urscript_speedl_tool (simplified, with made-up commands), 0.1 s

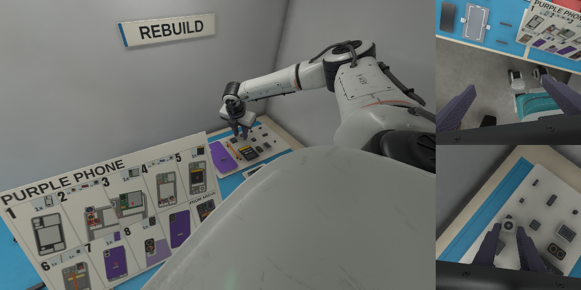R 101 533 615, 20 93 31, 84 0 -54, 32. L -312 53 -57, 0 100 0, 63 0 78, 128. Base. Head -51 44. Camera 562, 0 69 72, 100 0 0

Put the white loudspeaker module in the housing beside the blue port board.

right: speedl(in_tool([0.002, -0.005, 0.025, 0.00, 0.00, 0.00]), a=5)
right: rq_move(190)
left: speedl(in_tool([0.000, 0.000, 0.000, 0.00, 0.00, 0.00]), a=5)
left: rq_move(0)
set_base([0.000, 0.000, 0.00])
set_head([0.00, 0.00])
